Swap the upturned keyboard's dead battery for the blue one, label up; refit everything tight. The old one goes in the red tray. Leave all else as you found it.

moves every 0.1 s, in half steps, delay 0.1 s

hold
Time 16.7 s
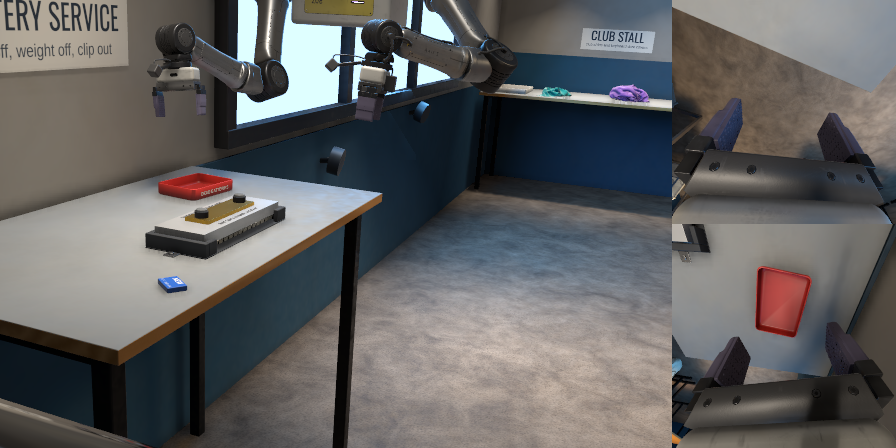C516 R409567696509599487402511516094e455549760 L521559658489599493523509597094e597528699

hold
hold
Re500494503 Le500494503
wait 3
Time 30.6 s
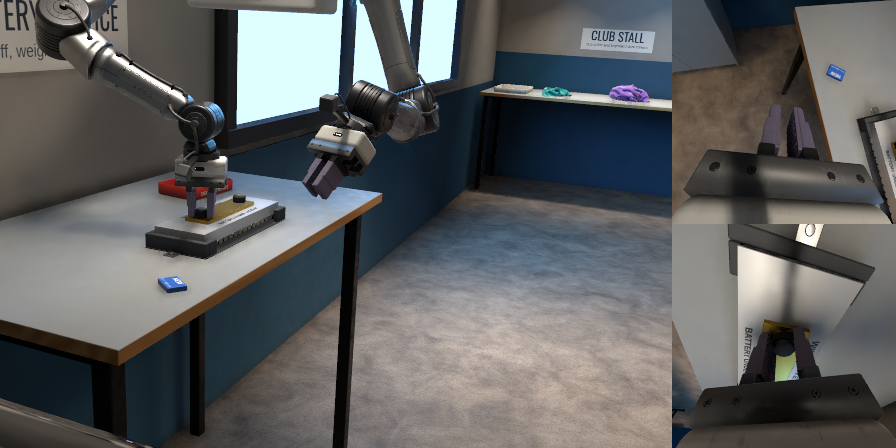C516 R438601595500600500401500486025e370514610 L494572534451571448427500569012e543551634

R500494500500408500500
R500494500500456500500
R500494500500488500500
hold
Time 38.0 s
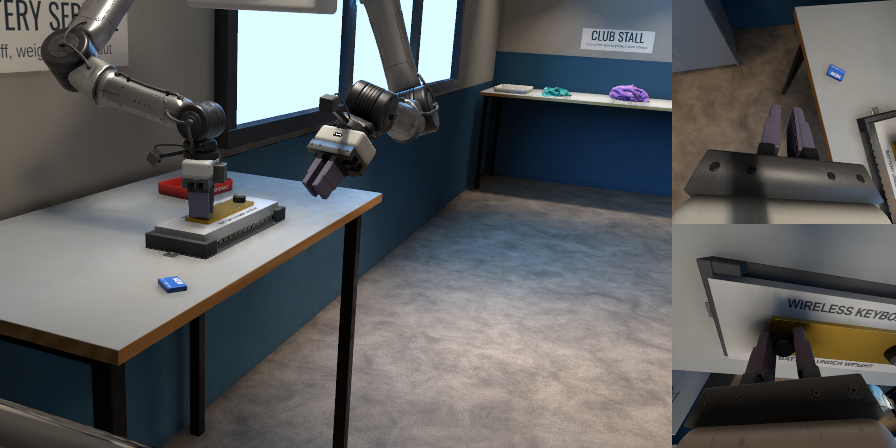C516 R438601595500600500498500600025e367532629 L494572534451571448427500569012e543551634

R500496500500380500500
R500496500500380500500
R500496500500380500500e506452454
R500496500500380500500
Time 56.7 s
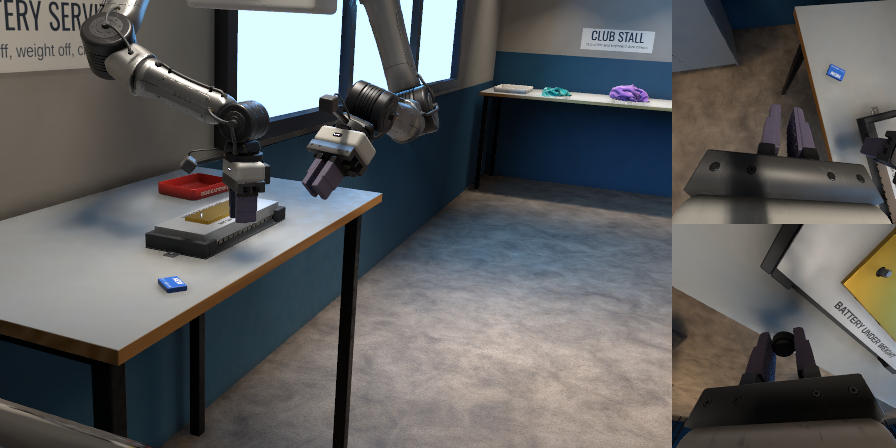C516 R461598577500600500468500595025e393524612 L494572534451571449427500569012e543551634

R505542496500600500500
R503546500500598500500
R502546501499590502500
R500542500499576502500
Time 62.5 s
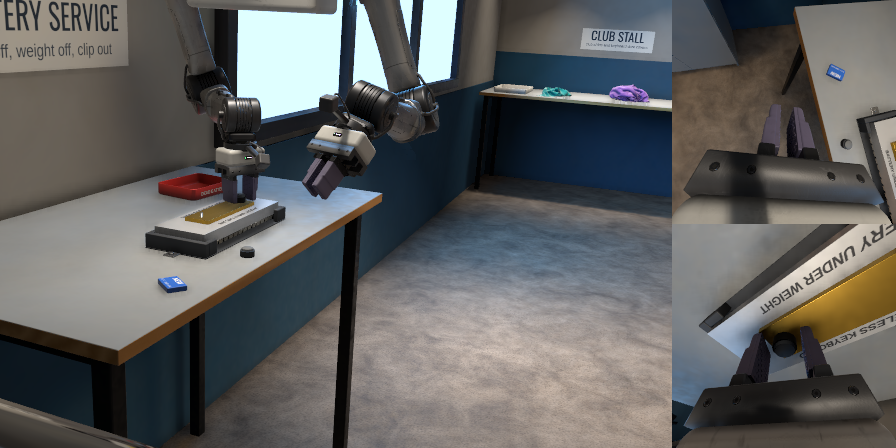C516 R453602629500600500428500431040e424552705 L494572534451571449427500569012e543551634

hold
hold
hold
hold
R500498500500472500500
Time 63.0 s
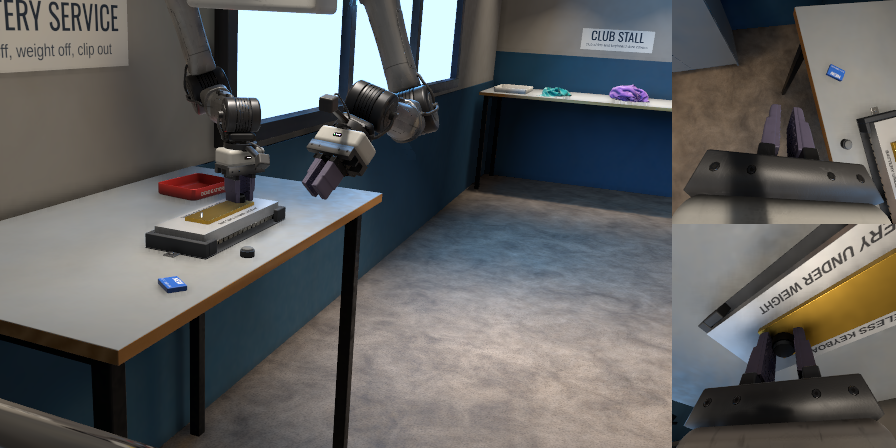C516 R453602629500600500428500431025e424552705 L494572534451571449427500569012e543551634

R500498500500424500500
R500498500498390499500e412524460
R500498500500382500500
R500498500500380500500e411516441
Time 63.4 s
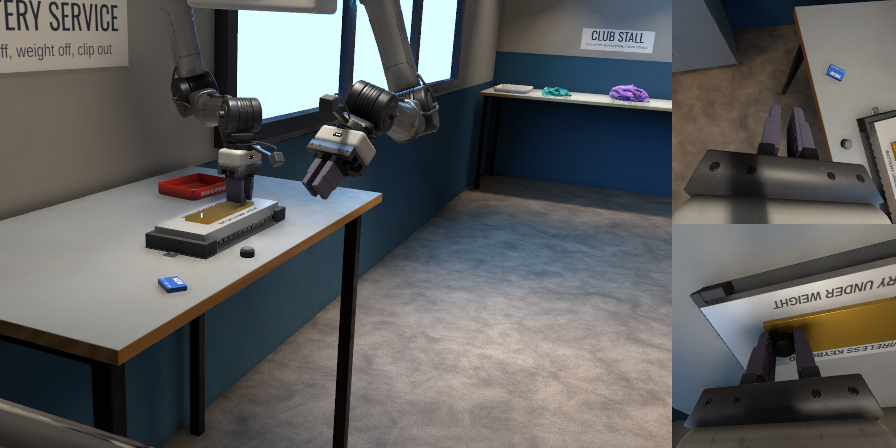C516 R453602629500600500468500405025e414555700 L494572534451571449427500569012e543551634

R500498500500380500500
R500498500500382500500e422504431
R500498500500382500500
R501498498500380500500
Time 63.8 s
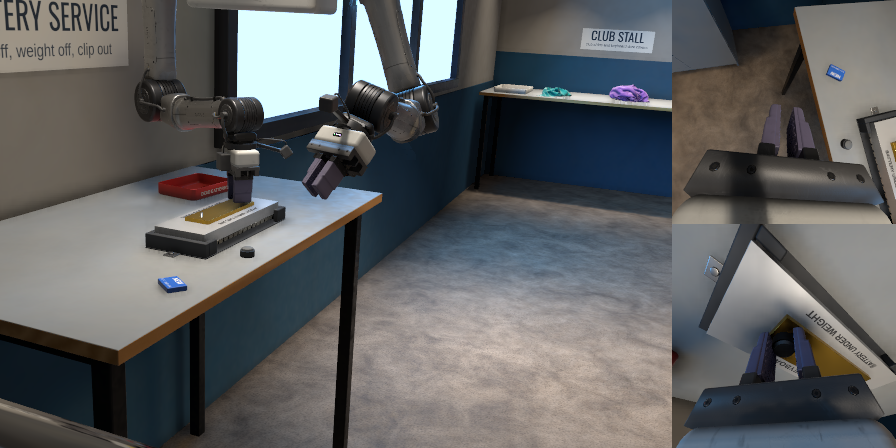C516 R453602629500600500554500416025e396557687 L494572534451571448427500569012e543551634

R501496498500380500500e442488422
R501496498500380500500
R501496498500382500500
R501496498500382500500e460474418
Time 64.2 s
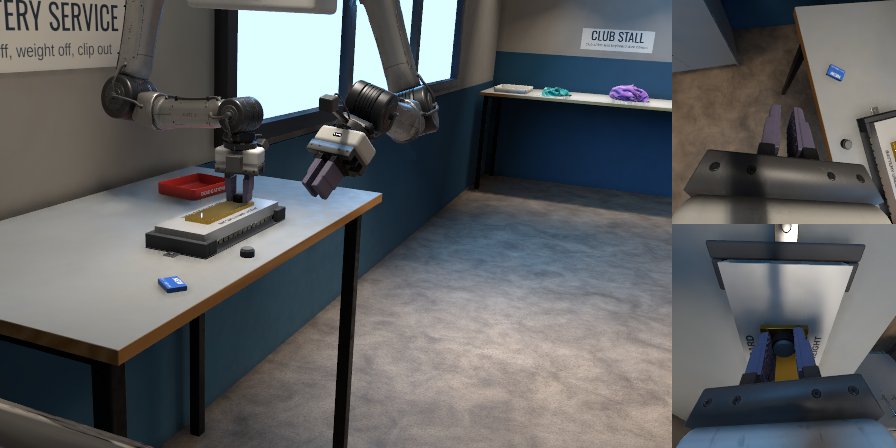C516 R453602629500600500600500491025e383555671 L494572534451571448427500569012e543551634

R501496498500382500500
R503496500500380500500
R503496500500380500500
R503496500500380500500
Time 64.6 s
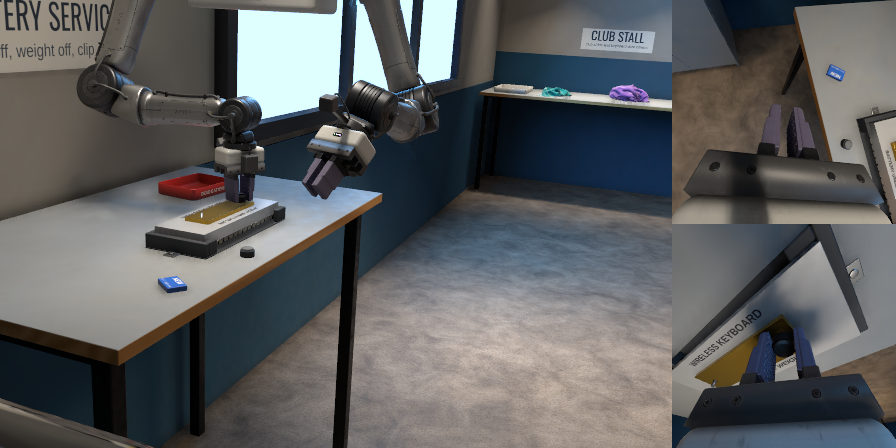C516 R453602629500600500570500572025e375549654 L494572534451571448427500569012e543551634

R503496500500380500500e489456416
R503496500500380500500
R503496500500382500500
R503496500500382500500
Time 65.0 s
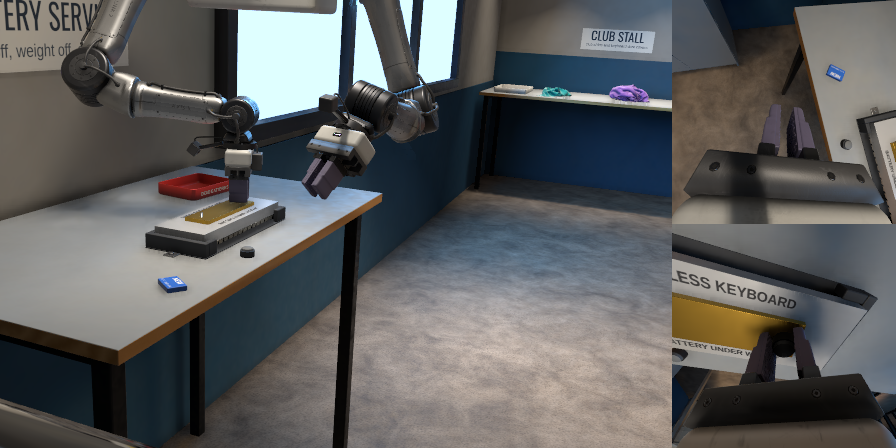C516 R453602629500600500486500599025e373540637 L494572534451571448427500569012e543551634

R503494500500380500500
R502494501500380500500
R502494501500382500500
R502494501500380500500e534438430
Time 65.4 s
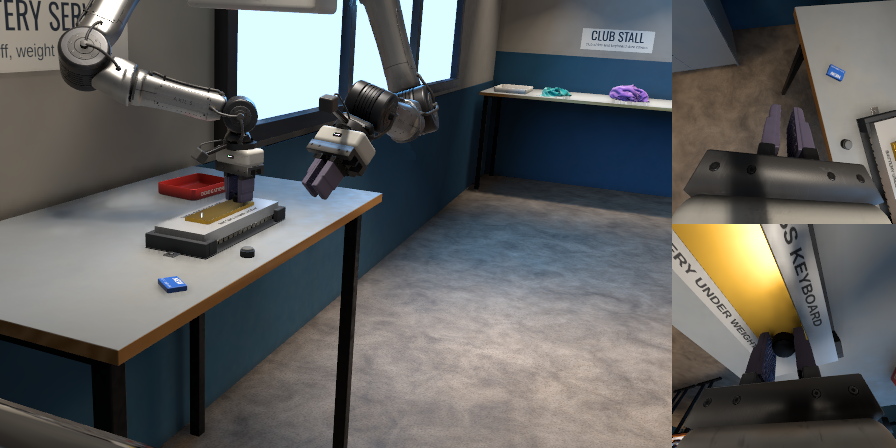C516 R453602629500600500414500551025e376529622 L494572534451571448427500569012e543551634

R502494501500380500500
R502494501500380500500
R502494501500380500500
R502494501500408500500
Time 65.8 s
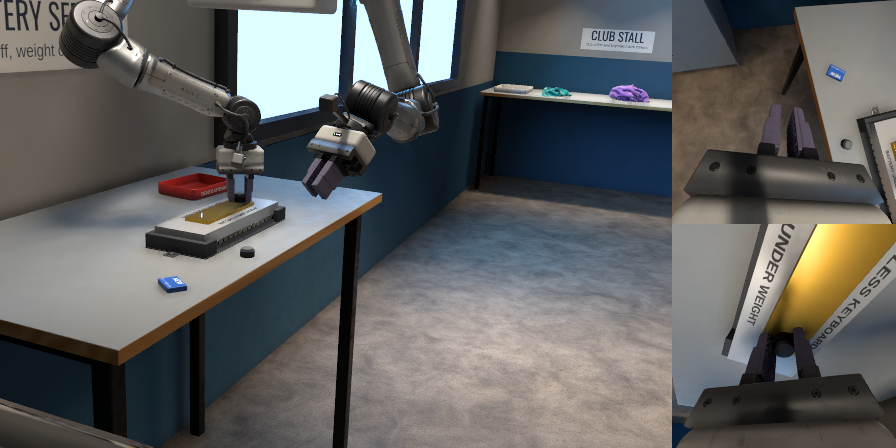C516 R453601629500600500407500464025e384516608 L494572534451571448427500569012e543551634

R502494501500456500500
hold
hold
R500494500500502500511
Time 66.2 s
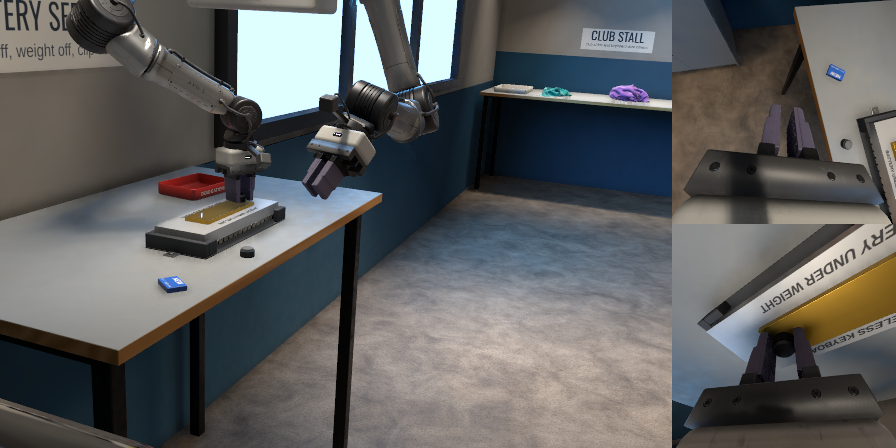C516 R453601629500600500430500429025e390510603 L494572534451571449427500569012e543551634

hold
hold
hold
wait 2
R500502500500508500500e489510507
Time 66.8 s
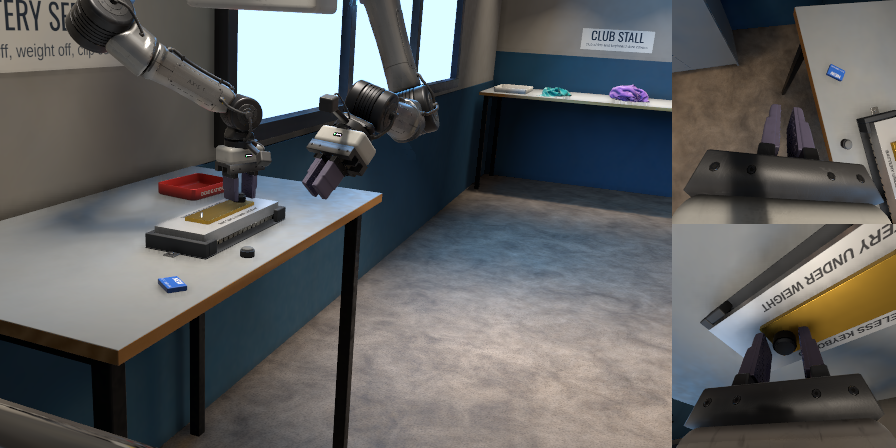C516 R453601629500600500429500429036e390510603 L494572534451571448427500569012e543551634

R502500501500550500500e445564551
R499500502500594500500e426590579
R495502504500616500500
R500502497498620499500
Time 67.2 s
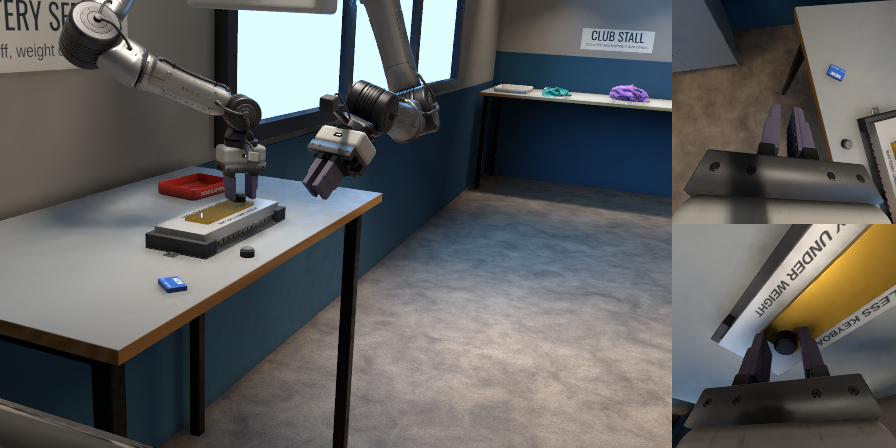C516 R453601629500600501409500458036e381521612 L494573534451571449427500569012e543551634

R501502498500620500500
R499502502500620500500
R500502500499618502500
R501500498499618502500
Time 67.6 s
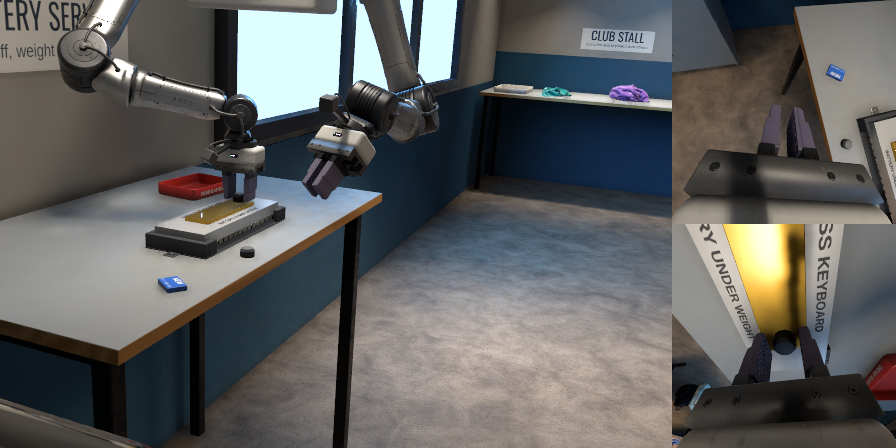C516 R453601629500600500411500546036e374533627 L494572534451571449427500569012e543551634

R500500500500620500500
R499500502500620500500
R500502500500618500500
R501502498498618499500
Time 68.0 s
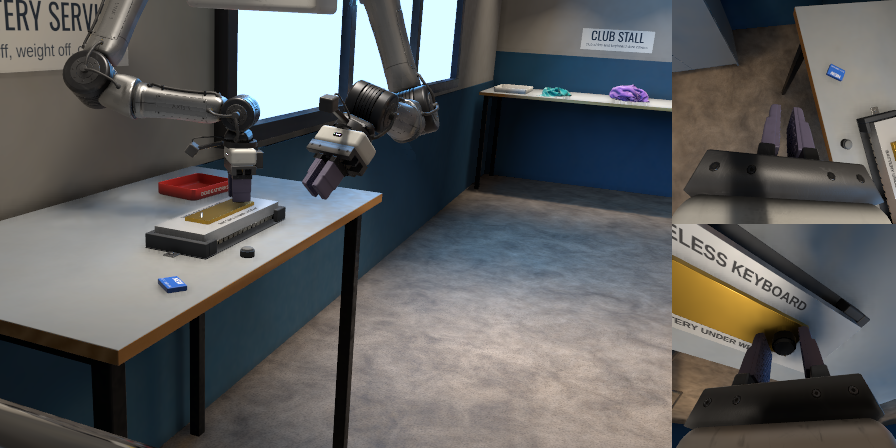C516 R453601629500600500481499598036e373544643 L494572534451571449427500569012e543551634

R500500500499620502500
R500500503500620500500
R503500500498618499500
R500500500499618502500e538524572
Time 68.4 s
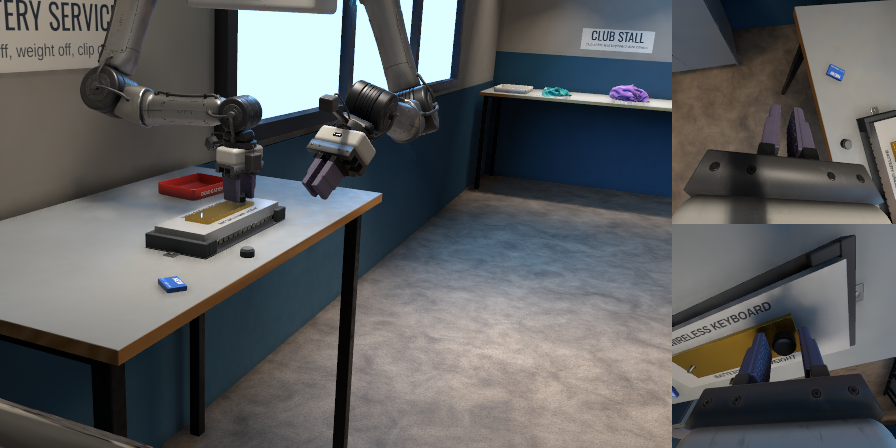C516 R453601629500600500565500576036e378552661 L494572534451571449427500569012e543551634

R500500500500618500500
R501500498500620500500
R502500501500618500500
R502502501499618502500e560506569
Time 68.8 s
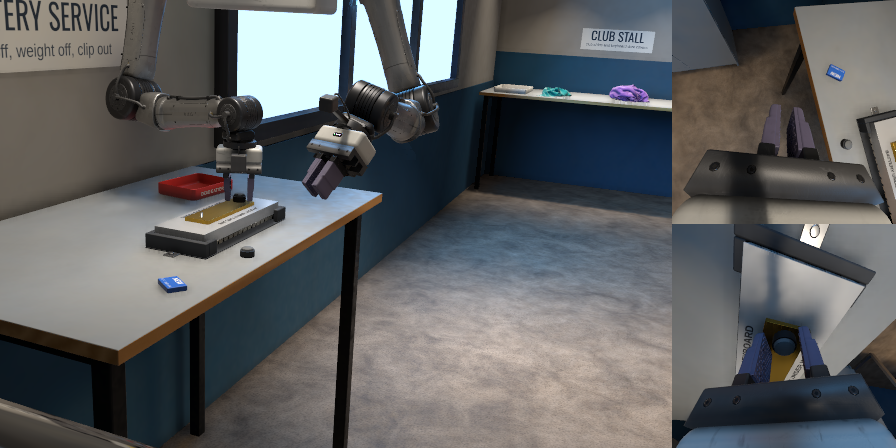C516 R453601629500600500600500496036e388556678 L494572534451571449427500569012e543551634

R500500500499618502500
R501500498500620500500
R503500500500618500500e579492561
R503500500499618502500
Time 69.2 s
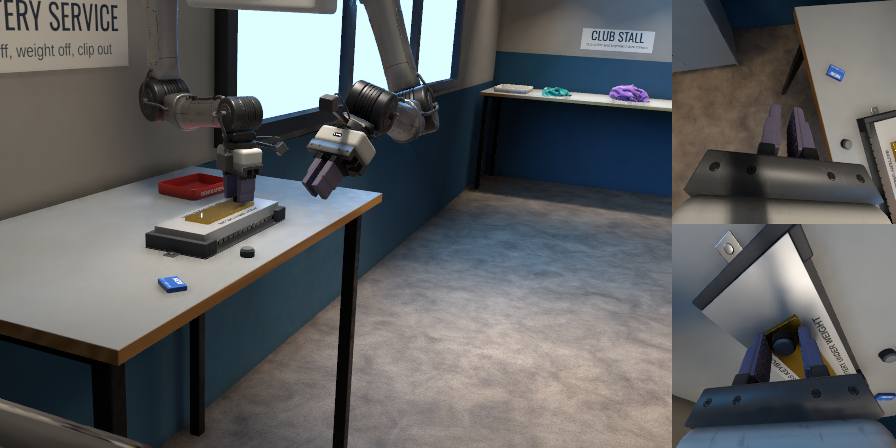C516 R453601629500600501559500419036e403557693 L494572534451571449427500569012e543551634

R500498497499618502500e585482551
R500500500497620500500
R500500500499618502500e574476532
R503500500500608500500e545484514
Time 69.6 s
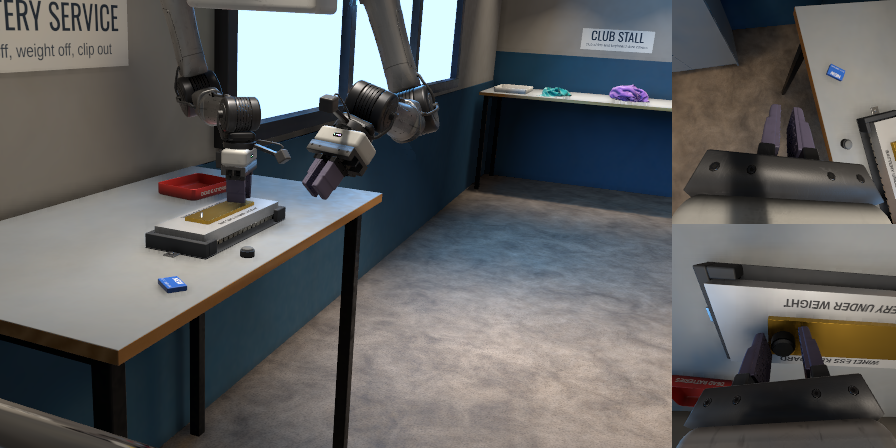C516 R453601629500600500473500404036e422553704 L494572534451571449427500569012e543551634

R500498497500568500500e518492506
R500500500500526500500
hold
R501500498
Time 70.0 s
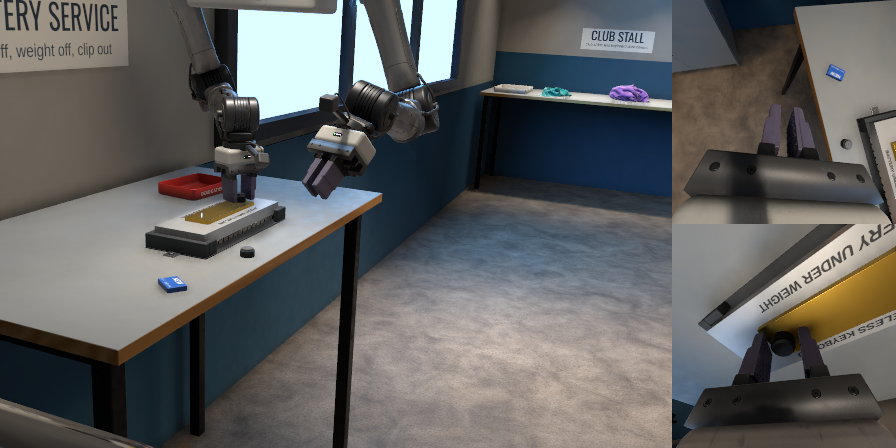C516 R453601629500600501428501431036e428550706 L494572534451571448427500569012e543551634

hold
hold
R500500500499500502464
hold
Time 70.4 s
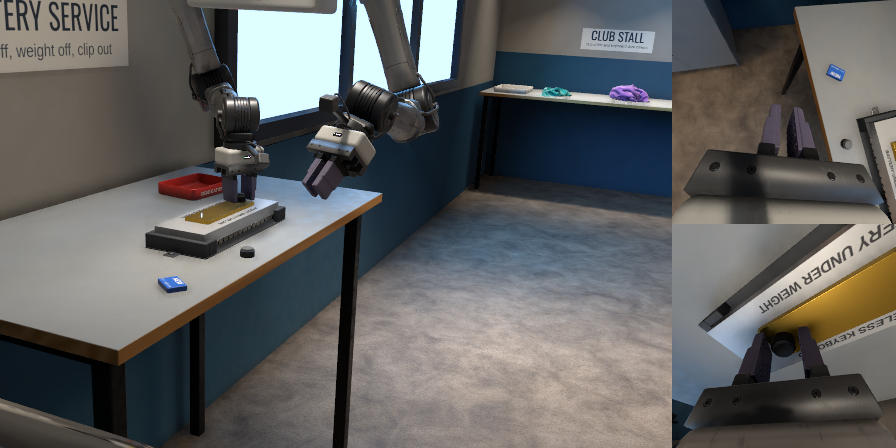C516 R453601629500600501428500431036e428550706 L494572534451571449427500569012e543551634

hold
hold
hold
hold
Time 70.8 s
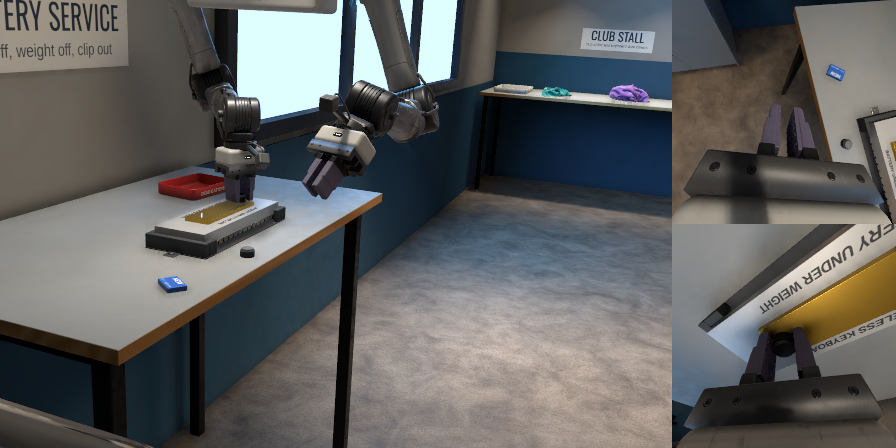C516 R453601629500600500428500431025e428550706 L494572534451571449427500569012e543551634

R500498500500476500500
R501498498500430500500e440522479
R501498498500394500500
R501498498500382500500e407526453
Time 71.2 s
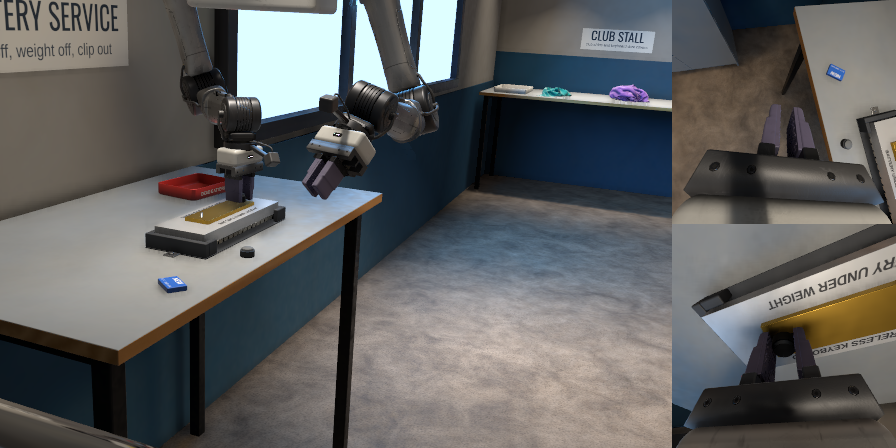C516 R453601629500600500455500410025e422552704 L494573534451571449427500569012e543551634

R501498498500380500500
R501498498500380500500
R501498498500380500500e418508433
R501498498500380500500
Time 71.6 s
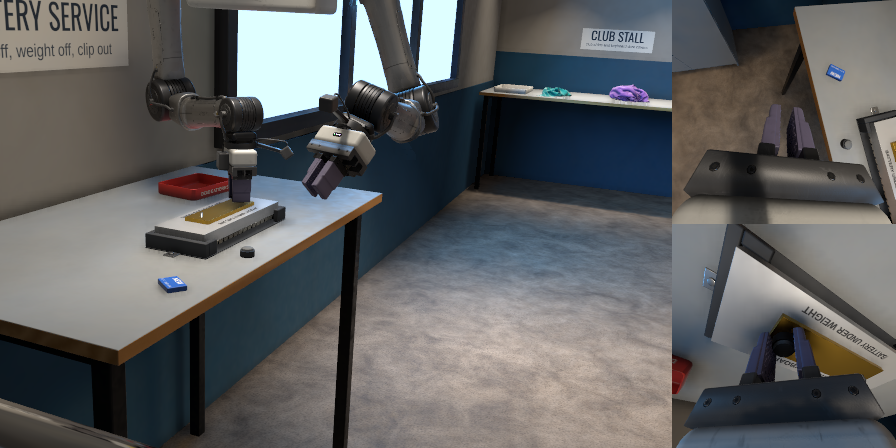C516 R453601629500600500542500409025e403557694 L494572534451571448427500569012e543551634

R501498498500380500500
R501496498500380500500e435490424
R501496498500380500500
R501496498500380500500
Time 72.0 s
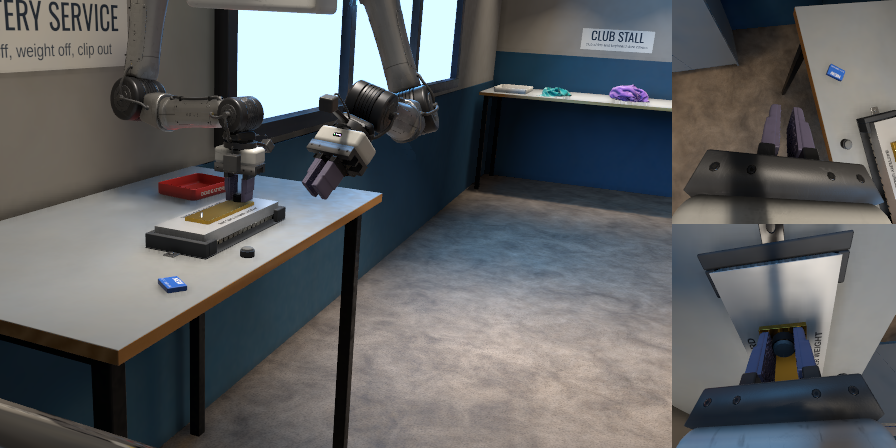C516 R453601629500600500597500477025e388556678 L494572534451571448427500569012e543551634

R501496498500378500500
R501496498500380500500e461474417
R501496498500380500500
R501496498500380500500
